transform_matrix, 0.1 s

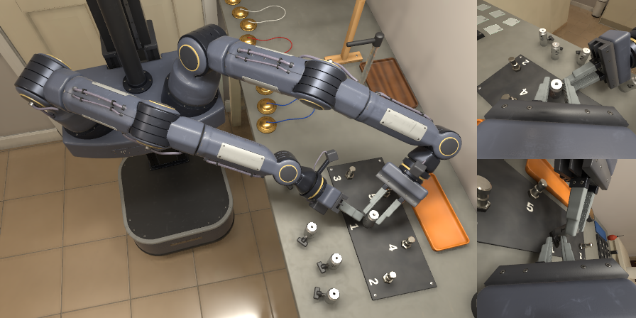R 530 469 41, 52 70 -50, 65 6 76, 16. L 552 502 73, 39 -73 -56, -88 -47 0, 27. Camera 813 110 976, -48 11 -87, 25 97 -2
right matrix: -0.557 0.647 0.520 0.530 0.716 0.058 0.696 0.469 0.421 0.760 -0.496 0.041; gripper: 0.016
left matrix: 0.262 -0.883 0.389 0.552 -0.500 -0.469 -0.728 0.502 0.825 -0.004 -0.565 0.073; gripper: 0.027

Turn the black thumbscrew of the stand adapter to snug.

right matrix: -0.231 0.821 0.522 0.530 0.673 -0.253 0.696 0.470 0.703 0.512 -0.494 0.042
left matrix: 0.269 -0.882 0.386 0.552 -0.503 -0.471 -0.725 0.501 0.821 0.001 -0.570 0.069; gripper: 0.000
